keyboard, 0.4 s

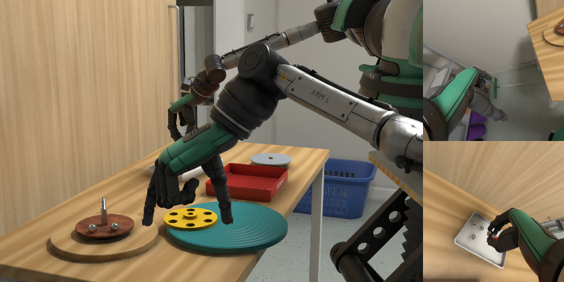R -82 385 1554, 3 100 1, -82 1 57, 10, tips 15 34 124, 24 61 126, 6 57 125, -10 43 57, -22 41 52. L -35 289 732, 0 100 0, 100 0 5, 64, tips 15 7 124, 15 -100 125, 6 -44 74, -10 -40 66, -21 -39 60. Base. Camera 1292, 0 25 97, 100 1 0

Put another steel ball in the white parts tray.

R> d4 f36 w11 k1 e1 x10
